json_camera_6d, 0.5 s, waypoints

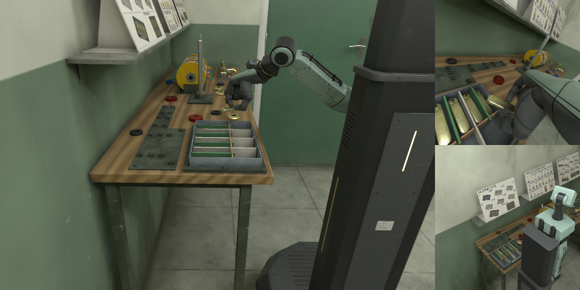R 57 -128 1034, -27 89 37, -50 -45 74, 7, tips 23 36 129, 25 71 132, 8 54 76, -14 51 67. Base. Camera 407, 2 -90 -43
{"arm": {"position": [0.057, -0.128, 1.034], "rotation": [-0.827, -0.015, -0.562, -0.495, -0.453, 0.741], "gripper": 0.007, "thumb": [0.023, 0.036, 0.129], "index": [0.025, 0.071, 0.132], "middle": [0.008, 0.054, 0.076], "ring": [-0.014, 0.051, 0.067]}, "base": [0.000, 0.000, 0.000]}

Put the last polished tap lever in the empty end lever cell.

{"arm": {"position": [0.034, -0.107, 0.957], "rotation": [-0.307, 0.167, -0.937, -0.927, -0.276, 0.255], "gripper": 0.000, "thumb": [0.023, 0.048, 0.124], "index": [0.027, 0.057, 0.124], "middle": [0.008, 0.053, 0.076], "ring": [-0.014, 0.051, 0.068]}, "base": [-0.001, 0.000, 0.000]}
